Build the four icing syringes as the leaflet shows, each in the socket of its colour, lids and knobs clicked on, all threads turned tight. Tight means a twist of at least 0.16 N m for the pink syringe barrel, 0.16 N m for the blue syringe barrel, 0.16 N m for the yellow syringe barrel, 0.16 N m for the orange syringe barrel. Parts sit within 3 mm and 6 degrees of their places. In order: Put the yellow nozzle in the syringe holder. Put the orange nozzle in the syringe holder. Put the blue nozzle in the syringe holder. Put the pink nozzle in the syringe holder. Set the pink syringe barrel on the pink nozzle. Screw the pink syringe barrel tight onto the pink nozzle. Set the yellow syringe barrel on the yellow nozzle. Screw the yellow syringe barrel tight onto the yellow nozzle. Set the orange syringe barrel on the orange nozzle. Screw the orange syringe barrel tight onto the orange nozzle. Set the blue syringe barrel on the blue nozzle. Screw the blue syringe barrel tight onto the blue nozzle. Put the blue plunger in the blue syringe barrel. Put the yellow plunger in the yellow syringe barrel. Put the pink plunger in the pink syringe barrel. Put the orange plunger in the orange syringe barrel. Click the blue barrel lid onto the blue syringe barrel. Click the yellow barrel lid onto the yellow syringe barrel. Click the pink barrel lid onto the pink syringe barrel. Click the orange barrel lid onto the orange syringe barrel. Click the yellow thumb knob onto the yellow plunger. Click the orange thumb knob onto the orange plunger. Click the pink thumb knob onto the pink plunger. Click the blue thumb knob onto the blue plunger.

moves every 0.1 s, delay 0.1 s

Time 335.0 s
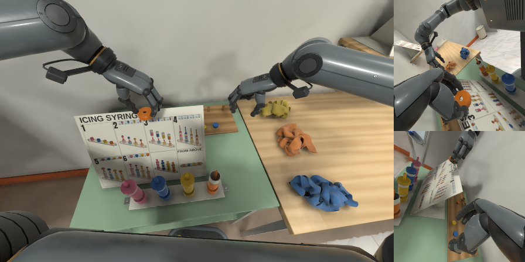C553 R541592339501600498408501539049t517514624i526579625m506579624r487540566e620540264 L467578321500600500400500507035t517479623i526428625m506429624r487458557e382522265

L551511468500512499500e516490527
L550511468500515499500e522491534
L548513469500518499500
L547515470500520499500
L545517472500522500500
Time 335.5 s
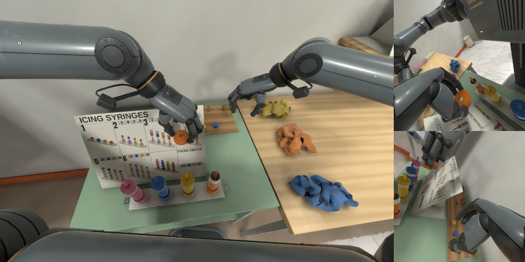C553 R541592338501600498408501539049t517514624i526579625m506579624r487540566e620540264 L493584303499600500406499533035t517479623i526428625m506429624r487458557e394518283

L542521474500523499500e542502543
L538524477500522499500
L529527482500518499500
L519529488500513499500
L509524494500507499500
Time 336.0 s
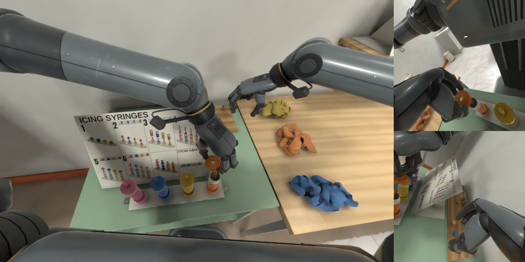C553 R541592338501600498408501539049t517514624i526579625m506579624r487540566e620540264 L513598290499600500425499566035t517479623i526428625m506429624r487458557e414522302

L502518498t503481496r500499500e508505506
L500511500
L500505500
L500502500
hold
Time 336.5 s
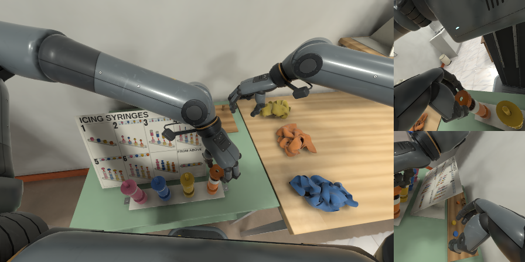C553 R541592338501600498408501539049t517514624i526579625m506579624r487540566e620540264 L514604290499600500427500568035t517479623i526428625m506429624r486457557e417524304

L500500500
hold
hold
L500500501
L500501501
L499504501
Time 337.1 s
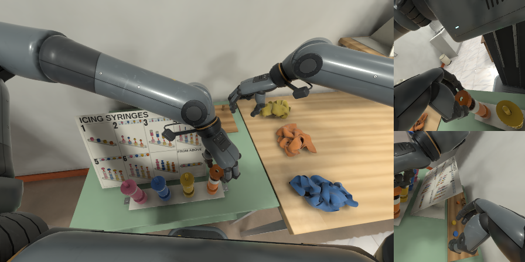C553 R541592338501600498408501539049t517514624i526579625m506579624r487540566e620540264 L514604290500600500427500568035t517479623i526428625m506429624r486457557e417524304

L499506500
L500505500
hold
hold
hold
L501505499504500504500
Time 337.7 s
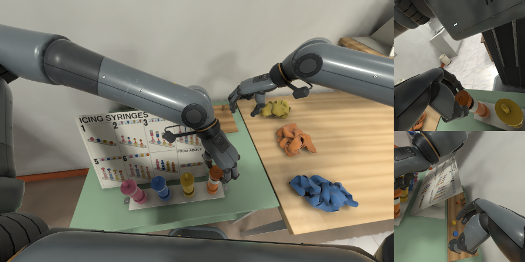C553 R541592338501600498408501539049t517514624i526579625m506579624r487540566e620540264 L514606291500600500427500568035t517479623i526428625m506429624r486457557e417525304

L502510498507500508500
L503511497506500507500
L503509498505500505500
L500505500
L497503501
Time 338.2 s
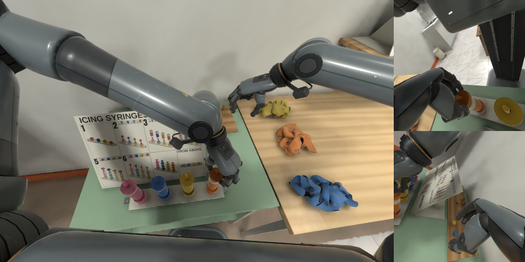C553 R541592338501600498408501539049t517514624i526579625m506579624r487540566e620540264 L514611290489599509427485567035t517479623i526428625m506429624r486457557e425520305

L497502501e500498499
L498503501499500499500
L499504502497500496500
L499506502494500493500
L499508501494500493500
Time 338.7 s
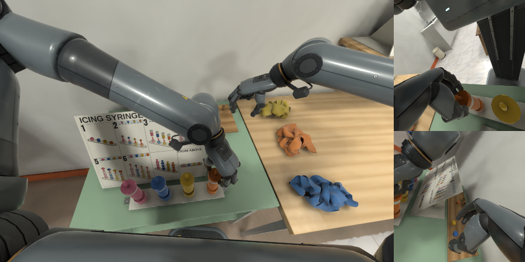C553 R541592339501600498408501539049t517514624i526579625m506579624r487540566e620540264 L513613291495600505427493568035t517479623i526428625m506429624r486457557e421524306

R499500500 L499510500495500495500
L499509500
L500510499
L500510499499500500500
Lt501479496
